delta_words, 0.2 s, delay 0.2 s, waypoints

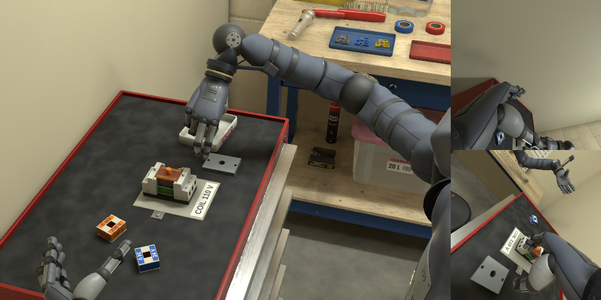R -38 826 1090, -17 98 5, -28 0 -96, 65, tips 15 6 124, 24 87 125, 7 87 125, -10 41 65, -22 40 59. L -195 664 625, 18 -16 97, 95 -21 -22, 96, tips 15 12 123, 21 -106 124, 4 -106 125, -13 -107 122, -28 -104 102. Camera 918, 0 61 79, 100 0 0

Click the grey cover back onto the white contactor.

R right 22 down 14 away 18 tipnear 1 tipright 6 close 1t500500500i500500500m500500500r500500501l501500500 L near 1
